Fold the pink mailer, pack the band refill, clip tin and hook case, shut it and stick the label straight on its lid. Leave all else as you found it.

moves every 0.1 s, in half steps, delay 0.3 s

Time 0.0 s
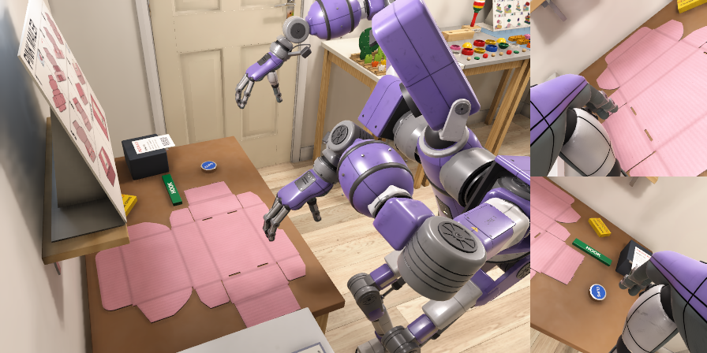C536 R501635522500600500406500466096t515488623i521606624m504606625r487607622e595569540 L521654413500600500594500534096t515512623i521394624m504394625r487393622e568612349

hold
R500494500 L500494500e496512499
R502482501e503482500 L500480500e492522504
R502464501e504468501 L502464501e489522507
R502450501e506458499 L502452501499500502500e491514511
R500444500499500502500e504454498 L500446500e491508514
R500452500e501456498 L498452499e494500513
R498458499e500456500 L498458499e498494512
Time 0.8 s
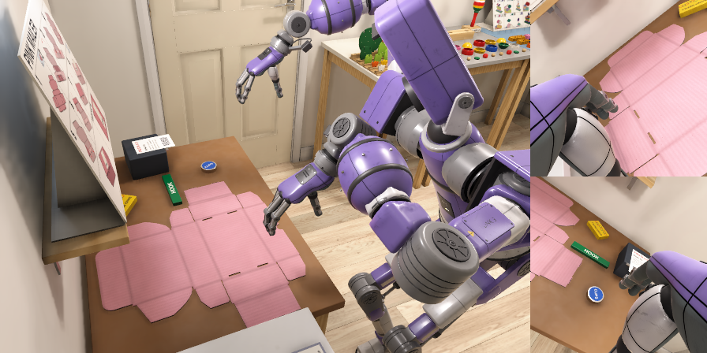C536 R502629522500600500406500466096t515488623i521606624m504606625r487607622e595566540 L521648413500600500594500534096t515512623i521394624m504394625r487393622e567615350

R498460499e497456500 L500460500e498492512
R500458500e498456499 L500458500e496498515
R500460500e498456499 L500460500e496502517
R498476499501500498500e494462501 L500478500501500498500e501500511
hold
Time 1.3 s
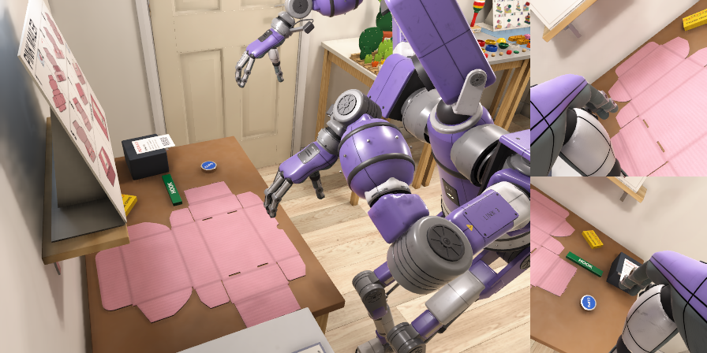C536 R501617522499600499406499466096t515488623i521606624m504606625r487607622e595554540 L521636413499600500594501534096t515512623i521394624m504394625r487393622e566615353

hold
hold
hold
hold
B500499500
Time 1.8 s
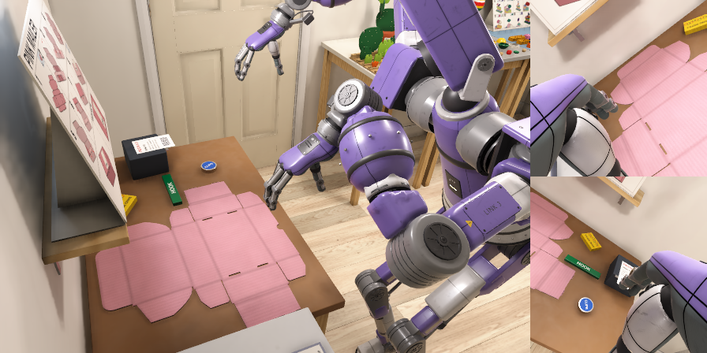C536 R501613522500600500406500466096t515488623i521606624m504606625r487607622e594547540 L521632413500600500594500534096t515512623i521394624m504394625r487393622e566615355

B498495501
B495489503
B492482506
B489476508
B487472509
B485468509
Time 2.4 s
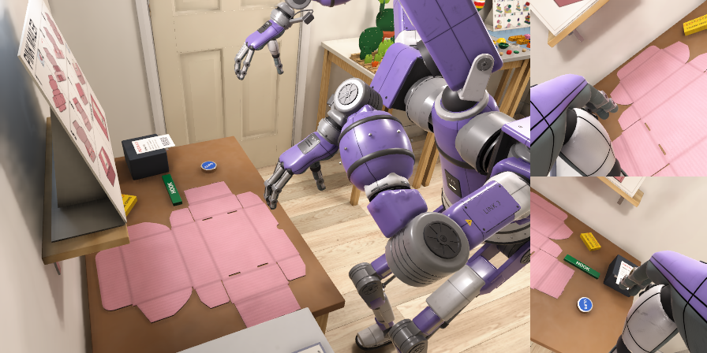C536 R501613523500600500406500465096t515488623i521606624m504606625r487607622e594547542 L521632414500600500594500534096t515512623i521394624m504394625r487393622e566615357

B484465510
B484463511
B484463511
B485465511
B486468510
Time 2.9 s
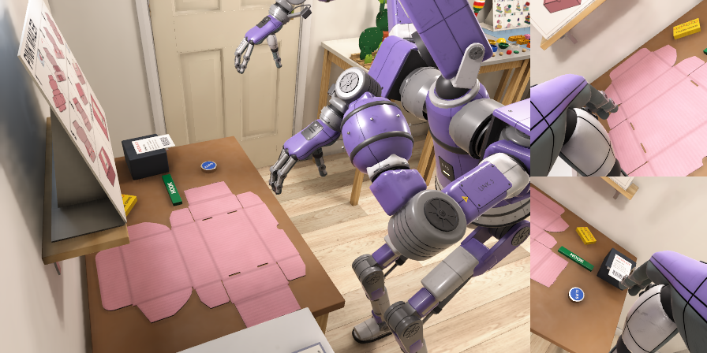C536 R500613535500600500407500463096t515488623i521606624m504606625r487607622e593547557 L524632427500600500593500537096t515512623i521394624m504394625r487393622e570615372

B487472509
B489475507
B492481505
B495488504
B497495502
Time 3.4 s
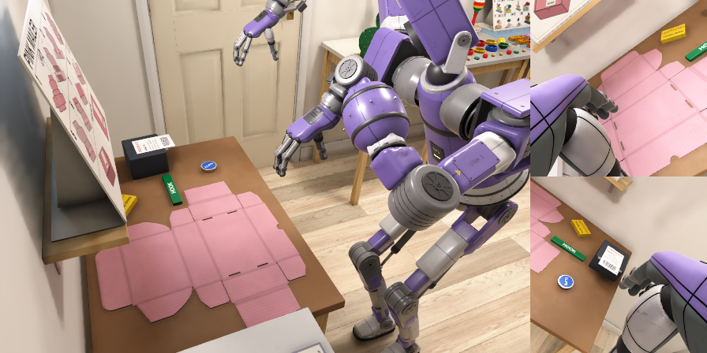C536 R498613550500600500409500459096t515488623i521606624m504606625r487607622e590547575 L526632443500600500591500541096t515512623i521394624m504394625r487393622e575614389

hold
hold
hold
hold
hold
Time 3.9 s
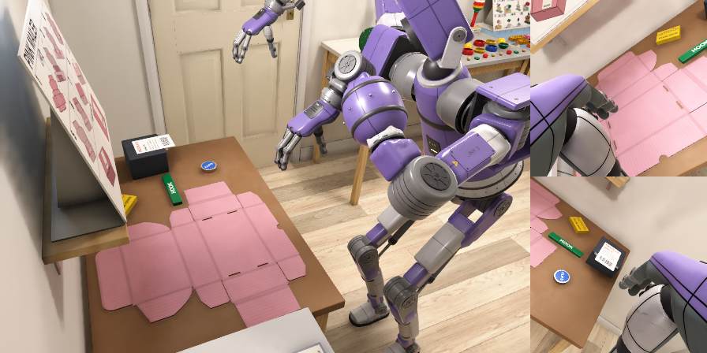C536 R498613554500600500409500458096t515488623i521606624m504606625r487607622e589547581 L526632448500600500591500542096t515512623i521394624m504394625r487393622e576614394

hold
Lt503498501i500498499
Lt530479502i501490496m500493499r500498499
Lt555449491i503474485m500482496r499488496
Lt556422471i505467477m500468489r497480491
Lt521411454i505472477m500463480r496468480
Lt490431460i503482483m500476485r496476482
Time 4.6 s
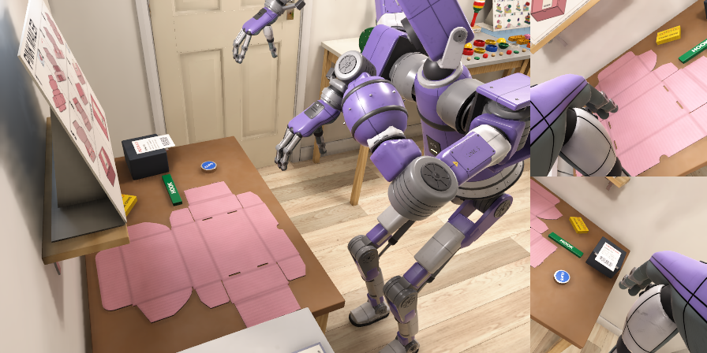C536 R498613554500600500409500458096t515488623i521606624m504606625r487607622e589547580 L526632447500600500591500542096t523508625i521393624m504392625r487393621e576614394

Li501492491m500489491
Lt485485491m501494494r499494493
Lt491494498i500499499
Rt504502501i500502499 Li500499499
Rt531521502i501510496m500507499r500502499 Lm500499499
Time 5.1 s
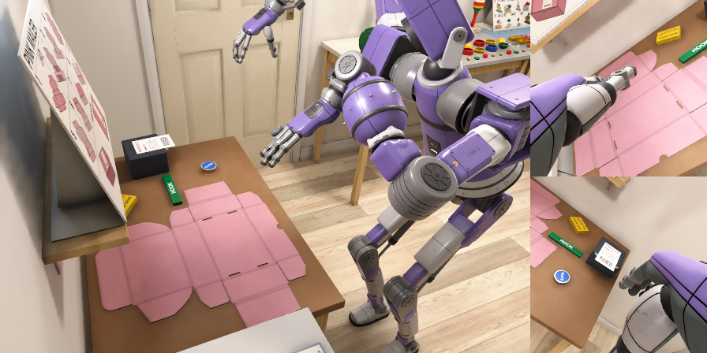C536 R498613554500600500409500458096t515488623i521606624m504606625r487607622e589547580 L526632447500600500591500542032t565402577i526358599m504351607r483359601e576614394

Rt555551491i503526485m500518496r499512496 Lt501500500i500499498
Rt555578471i505533477m500532489r497520491 Lt499500499
Rt521589454i505528477m500537480r496532480
Rt490569460i503518483m501524485r496525482 Lt499499500i500499499
Ri501508491m501511491 Lt498499500i500499499
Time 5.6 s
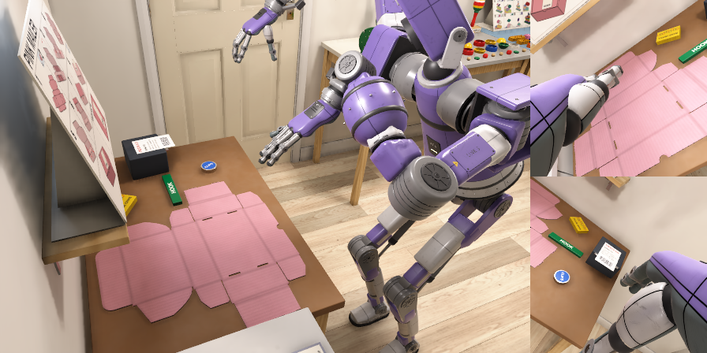C536 R498613554500600500409500458093t546507625i522615620m504614624r487610620e589547580 L526632448500600500591500542029t556397575i526358599m505347602r483356597e576614394

Rt484515493m500506494r499506493 Lt499499500
Rt490506498i500501499 Li501499498
Ri500501499 Lt501500500i501498497
R498502496499498502500t497502499m500501499 Lt501500500
R493504489497494503500i500501498 Lt499500500
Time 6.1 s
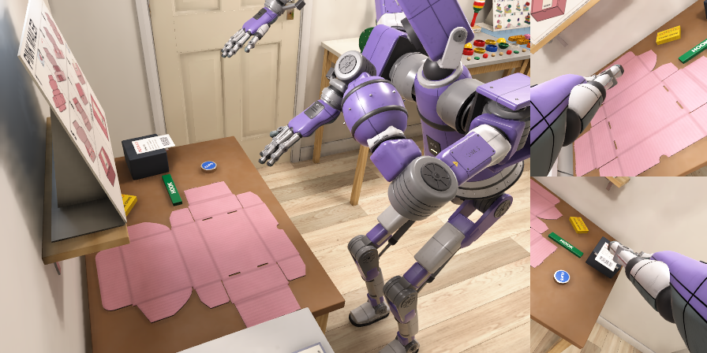C536 R498613554500600500409500458030t561601576i526641600m505650605r483643600e589547580 L526632447500600500591500542029t557397574i526359600m505347602r483356597e576614394

R487506481495490506500t502500499e486508507 Li500499499
R479506475491488508500e482510509
R474508468488486511500i500501499e477514512
R469510462487482515500i500501499e472520518
R466512456486482520500t498500500e468526523
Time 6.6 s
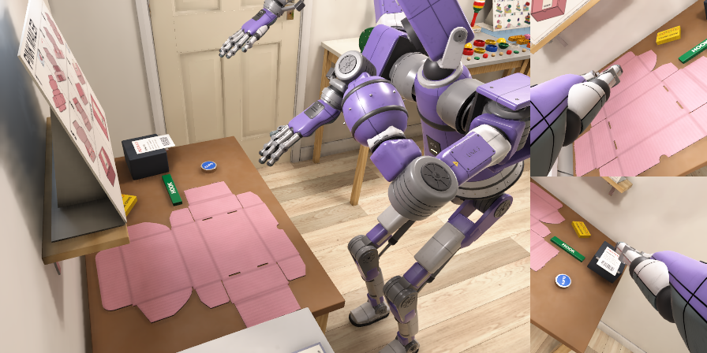C536 R496613552498600498411497455028t556604575i526641600m504653602r482645597e588548582 L526632448500600500591500542029t556396574i527357597m505347602r483356597e576615394

R460512451484482523500i500502498e464532525
R456512453483484524500i501502497e460536527
R450514457483488527500i501502497e457542527
R448514460483492530500i500501499e456550528
R447520467484498529500t500501500i500500499e455558530
